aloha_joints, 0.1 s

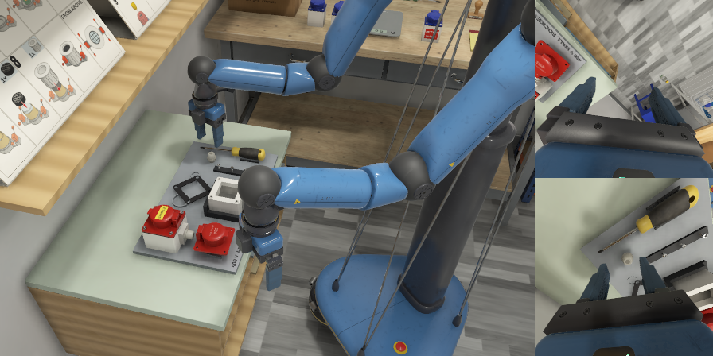R joints 23 16 85 0 -102 -50, 501 -392 94, 0 0 -100, -46 89 0, 54. L joints -9 30 79 0 -109 9, 599 134 181, 0 0 -100, 0 100 0, 94. Torso joints 845. Base. Camera 868 694 1025, -33 -64 -69, -89 46 -1
[-0.156, 0.524, 1.387, -0.001, -1.910, 0.155, 1.00, 0.396, 0.285, 1.485, -0.001, -1.772, -0.871, 0.57, 0.845, 0.000, 0.000, 0.000]

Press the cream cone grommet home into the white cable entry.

[-0.112, 0.429, 1.416, -0.003, -1.844, 0.111, 1.00, 0.385, 0.287, 1.474, -0.001, -1.764, -1.017, 0.42, 0.845, 0.000, 0.000, 0.000]
